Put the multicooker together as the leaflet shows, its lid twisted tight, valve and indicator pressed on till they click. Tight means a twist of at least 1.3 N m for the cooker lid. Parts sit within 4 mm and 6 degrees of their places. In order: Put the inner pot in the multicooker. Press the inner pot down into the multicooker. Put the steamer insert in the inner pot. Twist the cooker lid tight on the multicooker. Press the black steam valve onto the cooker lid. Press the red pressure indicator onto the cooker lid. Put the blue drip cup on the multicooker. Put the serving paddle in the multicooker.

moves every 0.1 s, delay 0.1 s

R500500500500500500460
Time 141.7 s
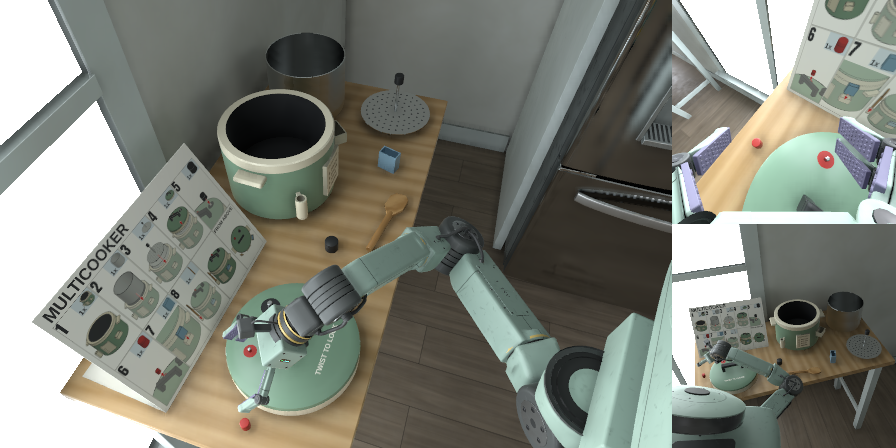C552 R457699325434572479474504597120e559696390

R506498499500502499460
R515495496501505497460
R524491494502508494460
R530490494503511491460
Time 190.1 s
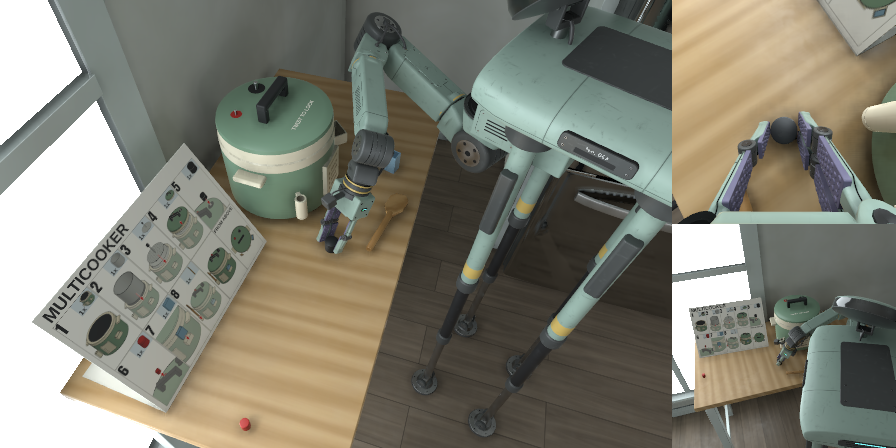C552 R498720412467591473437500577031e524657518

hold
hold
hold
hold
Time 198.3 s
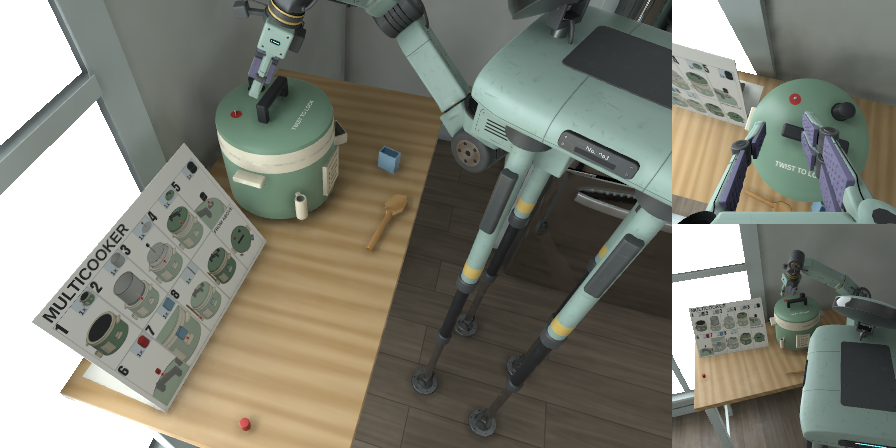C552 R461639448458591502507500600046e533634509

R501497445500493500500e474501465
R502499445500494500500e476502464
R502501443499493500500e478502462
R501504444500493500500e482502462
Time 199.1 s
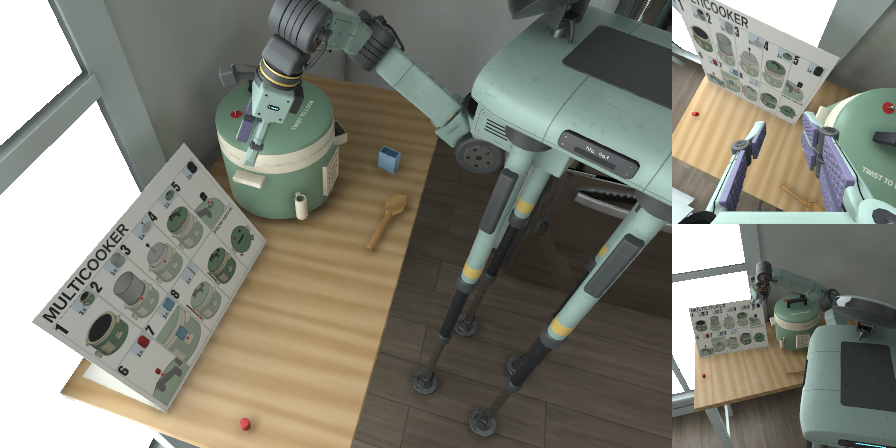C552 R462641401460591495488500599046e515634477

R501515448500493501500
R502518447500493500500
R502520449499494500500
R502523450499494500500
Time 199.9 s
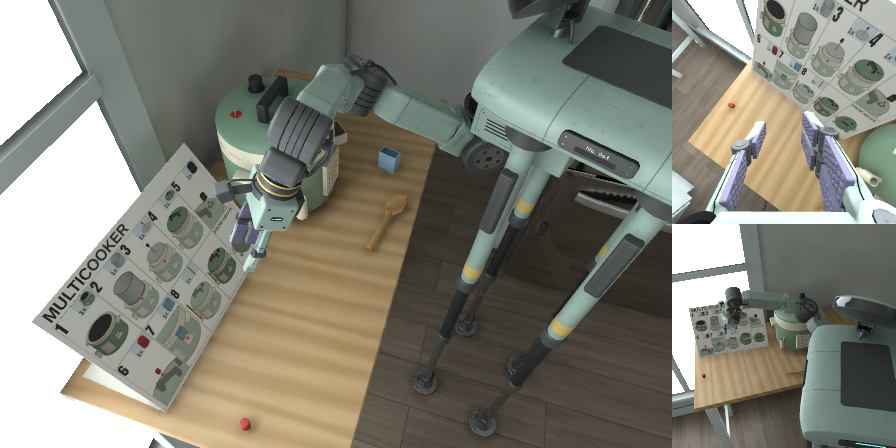C552 R464659359461591488470500595046e509640447

R502534456499494500500
R502535458500494500500
R502537459500494500500
R501538461499495500500
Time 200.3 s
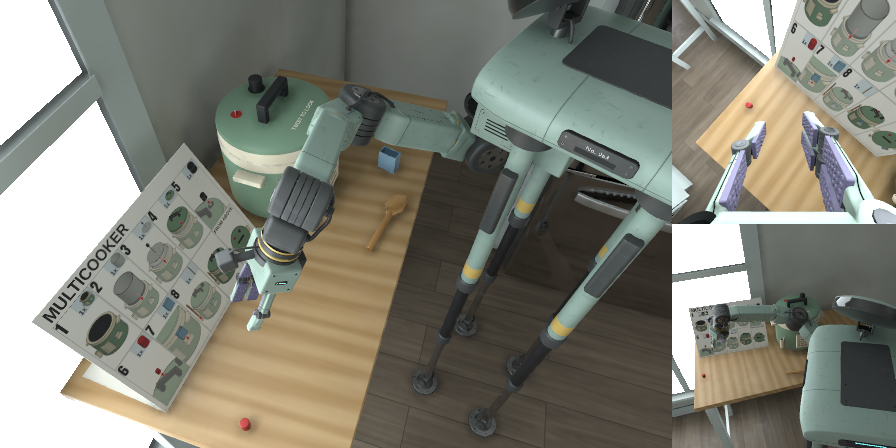C552 R465673340462591485462499592046e509647433

R501540462499495500500e500526473
R501541464499495501500
R500543466499495501500
R498543470500496500500
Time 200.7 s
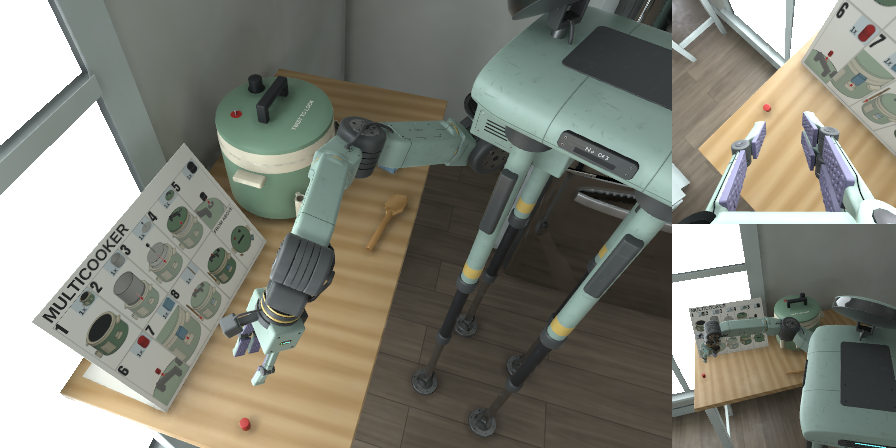C552 R465690324463591482455500590046e509657421

R497541474500497500500
R497533481
R497523489499498500500
R497511496
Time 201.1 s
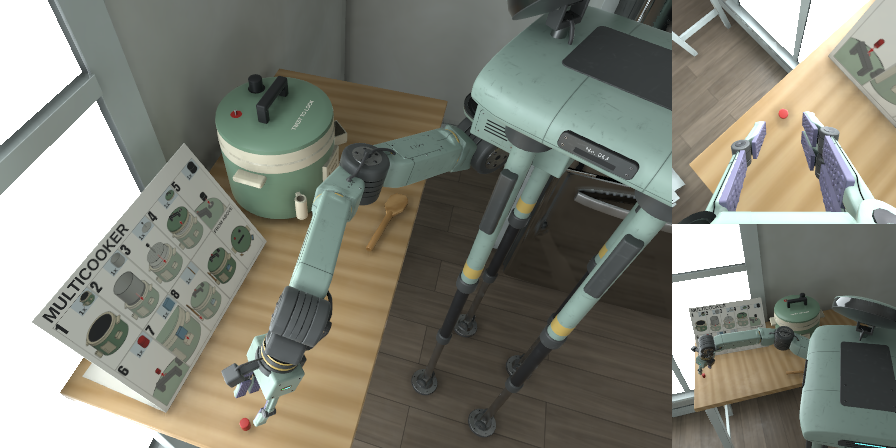C552 R465706314464591481452500588046e511666412

hold
hold
hold
R496508499
R493517498
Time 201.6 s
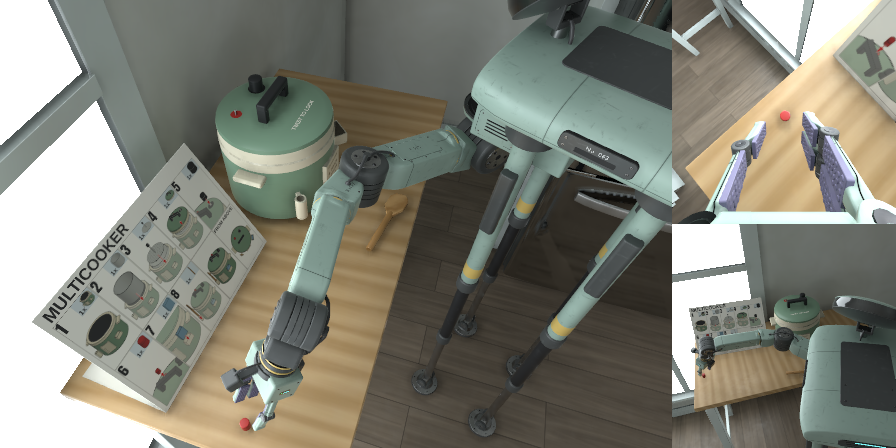C552 R464707314465591480451500587046e511667411

R491524497
R491522496
R492519496
R495516497
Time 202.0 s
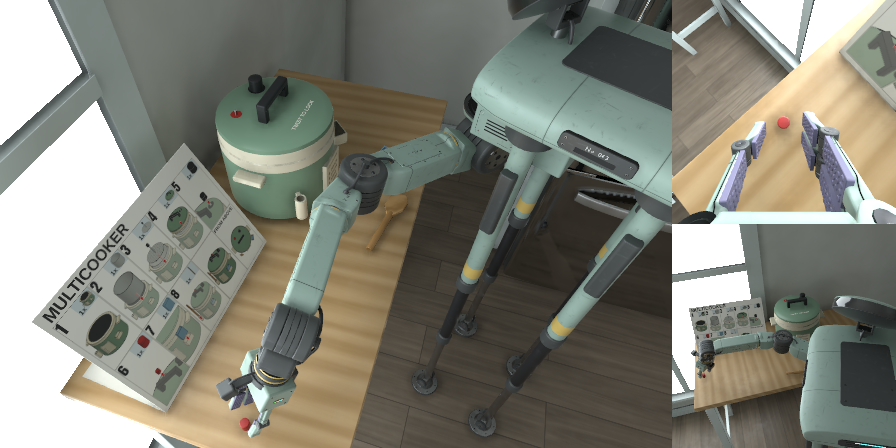C552 R461715313465591480451500587046e511672410

R497509498500500501500
hold
R500500500
hold
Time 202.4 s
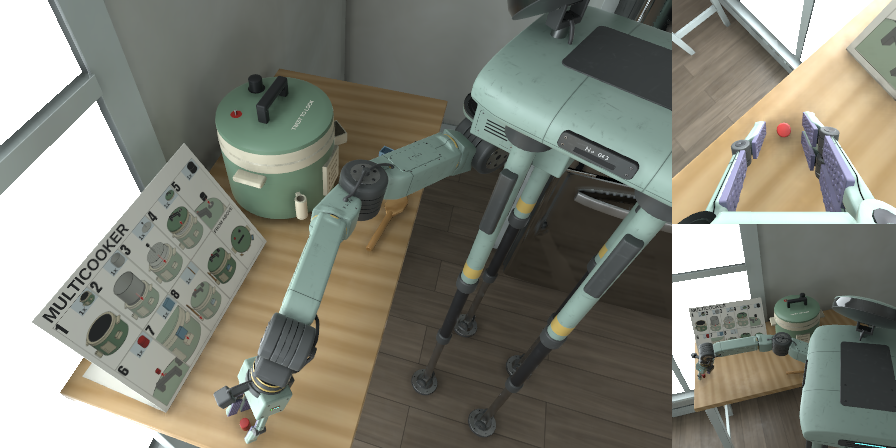C552 R459720312464591480451500587046e511674408

R499500500500500500460
R500500500500500500460
R500500500500500500460
R500500500500500500460
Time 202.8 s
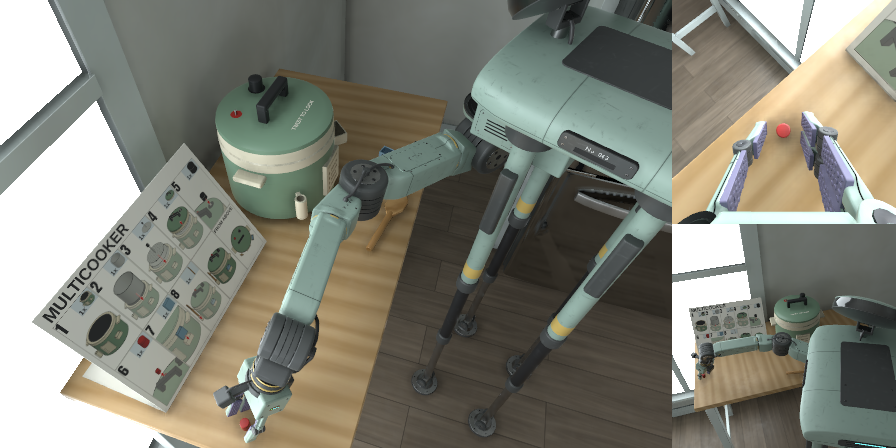C552 R459720312464591480451500587040e511674408

hold
hold
hold
hold
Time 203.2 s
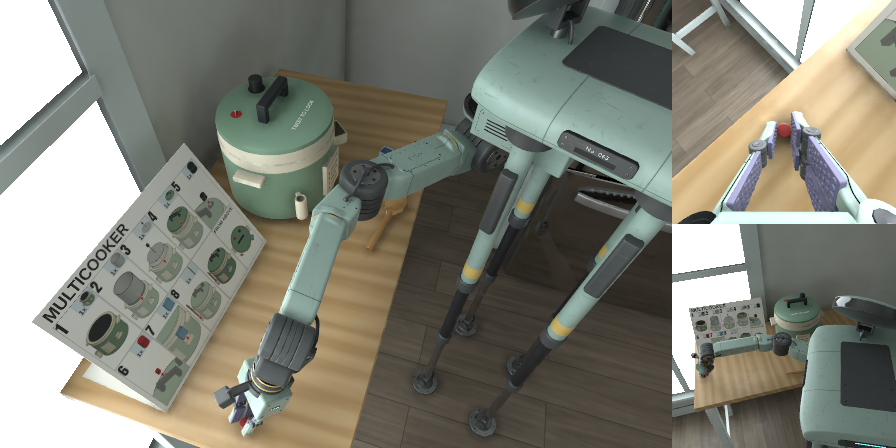C552 R459720312464591480451500587017e511674408

hold
hold
hold
hold
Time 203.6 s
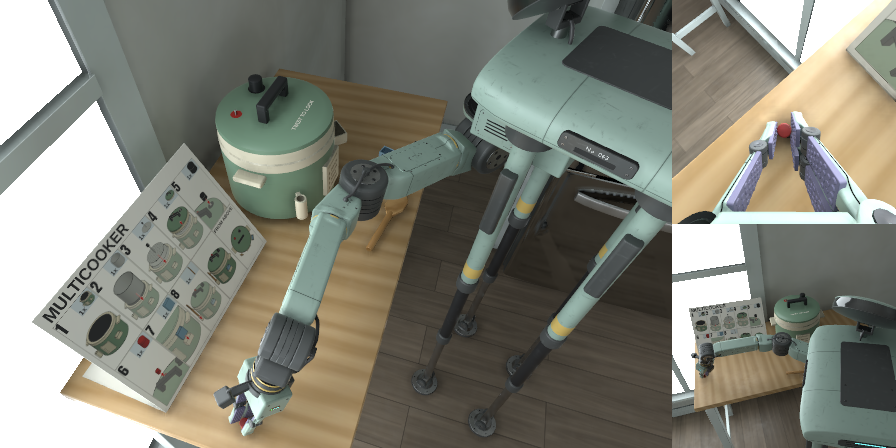C552 R459720312464591480451500587016e511674408

R500489502
R500476505500501500500
R499461512
R498454520500502500500
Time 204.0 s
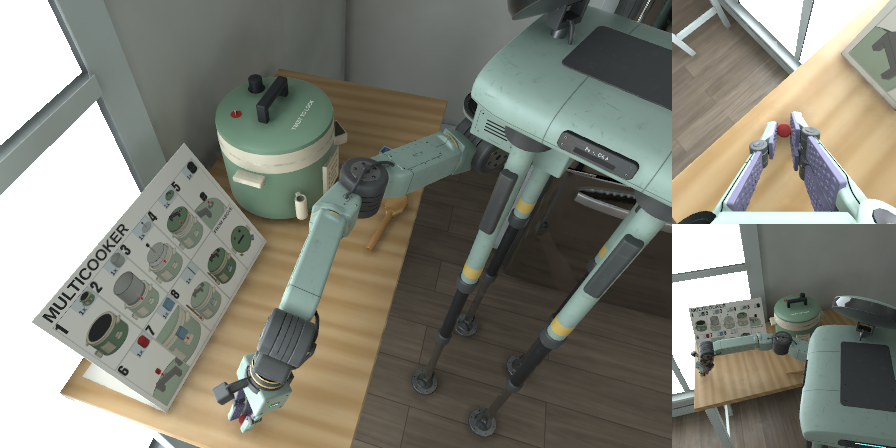C552 R459715312464591480452500587016e511671409

R497451527500503500500
R497452531500503499500
R496453534501504499500
R496455536501504500500
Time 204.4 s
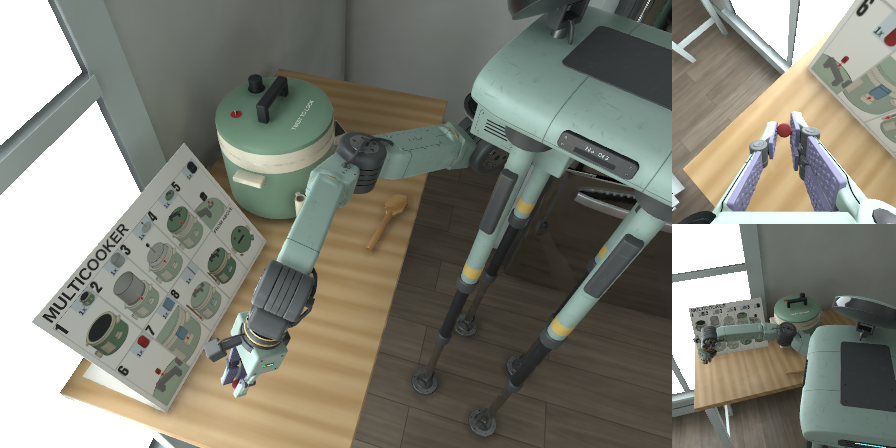C552 R458695323463591481454500589016e509661418

R496457538500504500500
R495458541500504500500
R495460543500504499500
R495462544501505499500
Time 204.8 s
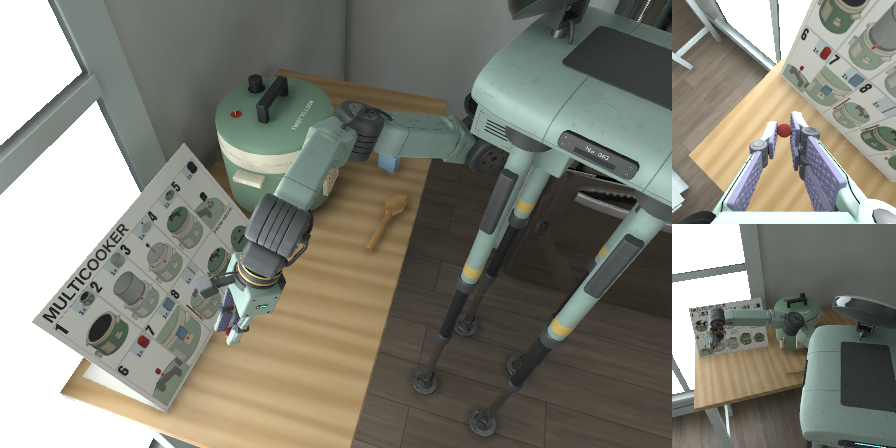C552 R456677339462591483460500591016e508651429

R495464546501505500500
R494468547501505500500
R494470551500506500500
R494472552500506499500
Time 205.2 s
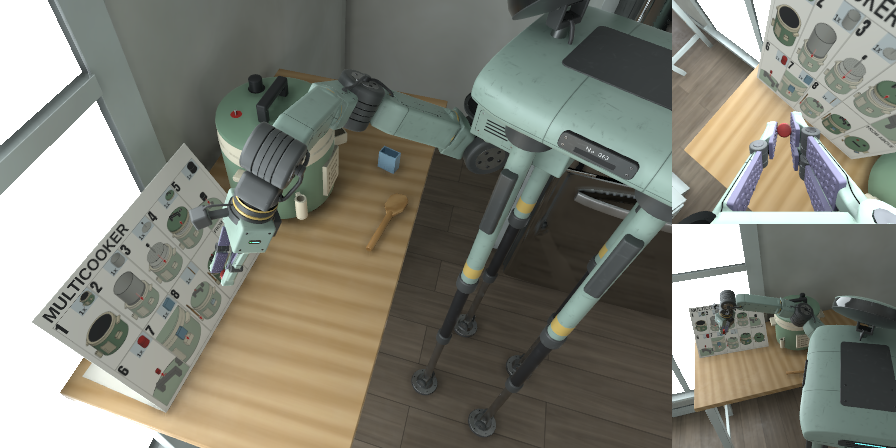C552 R454662357461591486466500594016e508644443

R494477552500506499500e502492535
R494480553501506500500e502494536
R493484556501506500500
R493486558500507500500
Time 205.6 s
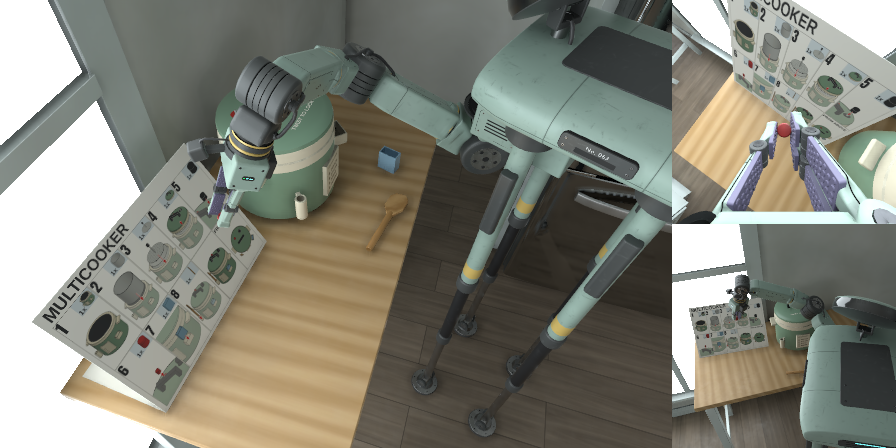C552 R452652379460591489474500597016e509639458

R494491557500507499500
R494494558500507500500
R494499558501507500500
R494502558501507500500
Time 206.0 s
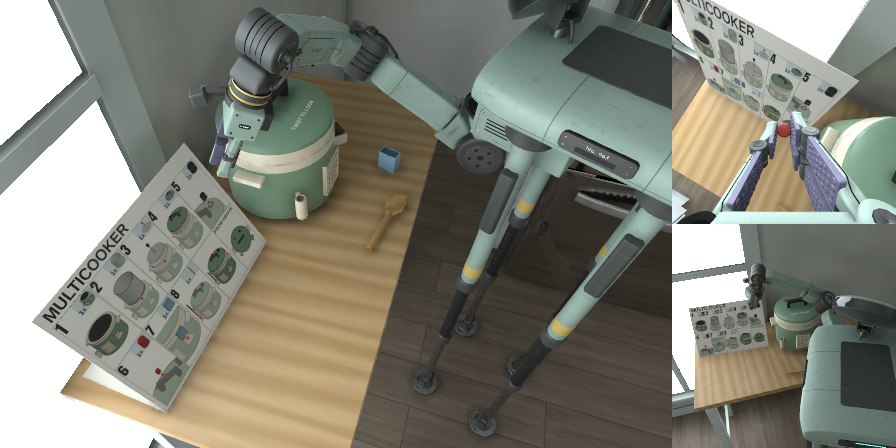C552 R449647404459591493483500599016e512638476

R495505558500507499500
R495508557500507499500
R495510558500506500500e511512538
R496510557501506500500e512513536
